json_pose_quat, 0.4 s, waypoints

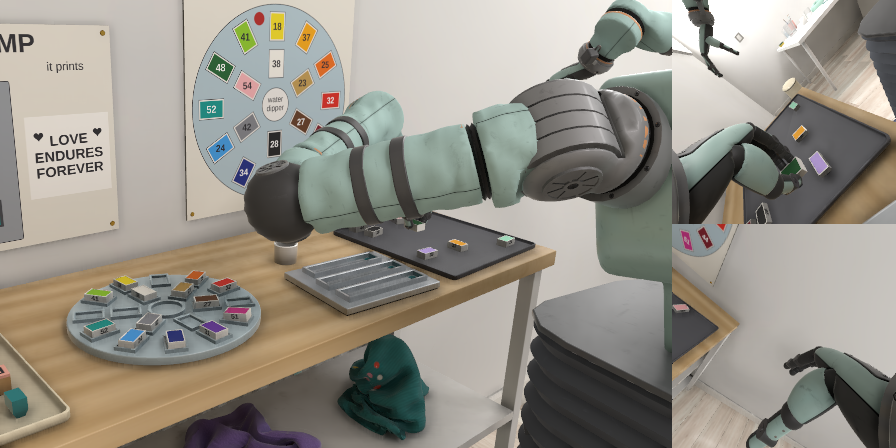R 506 -269 1009, 0 0 -100, 100 0 0, 81, tips 13 -10 103, 18 89 104, 3 90 105. L 465 99 864, 1 -5 -100, -16 99 -5, 14, tips 13 -25 104, 18 -51 106, 3 -52 105. Base. Camera -345 805 1199, 79 -53 -31, -55 -84 5
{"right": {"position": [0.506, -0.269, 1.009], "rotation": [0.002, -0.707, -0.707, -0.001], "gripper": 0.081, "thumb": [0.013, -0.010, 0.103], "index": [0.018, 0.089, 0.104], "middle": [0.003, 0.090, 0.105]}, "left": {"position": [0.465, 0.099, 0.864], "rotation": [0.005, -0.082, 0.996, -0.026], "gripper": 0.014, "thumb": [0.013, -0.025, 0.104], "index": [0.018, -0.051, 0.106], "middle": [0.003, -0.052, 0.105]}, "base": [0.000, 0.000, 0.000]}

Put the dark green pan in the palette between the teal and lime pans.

{"right": {"position": [0.506, -0.268, 1.009], "rotation": [0.002, -0.707, -0.707, 0.000]}, "left": {"position": [0.459, 0.259, 0.864], "rotation": [0.007, -0.251, 0.968, -0.020], "gripper": 0.001, "thumb": [0.015, -0.041, 0.100], "index": [0.018, -0.040, 0.102], "middle": [0.003, -0.047, 0.103]}}
